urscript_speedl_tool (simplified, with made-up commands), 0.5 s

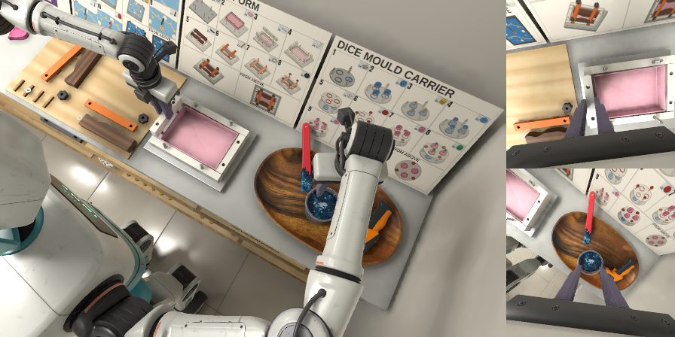R 178 750 211, 0 100 0, 100 0 -2, 45. L -249 872 474, -1 100 0, 87 1 -50, 19. Base. Camera 962, 0 94 33, 100 0 0

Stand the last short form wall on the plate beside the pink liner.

right: speedl(in_tool([0.000, 0.000, 0.000, 0.00, 0.00, 0.00]), a=5)
right: rq_move(166)
left: speedl(in_tool([0.001, 0.006, 0.026, 0.00, 0.00, 0.00]), a=5)
left: rq_move(255)
set_base([0.000, 0.000, 0.000])
